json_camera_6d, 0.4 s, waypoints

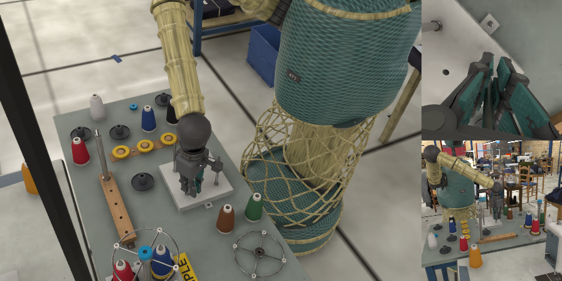R -57 135 1146, -6 70 71, -59 55 -59, 8. Base. Camera 980, 6 -70 -71
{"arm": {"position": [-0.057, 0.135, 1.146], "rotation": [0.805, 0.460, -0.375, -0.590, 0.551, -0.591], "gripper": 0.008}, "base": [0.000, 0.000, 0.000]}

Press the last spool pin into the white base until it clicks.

{"arm": {"position": [-0.058, 0.148, 1.159], "rotation": [0.806, 0.456, -0.378, -0.589, 0.552, -0.590], "gripper": 0.000}, "base": [0.000, 0.000, 0.000]}
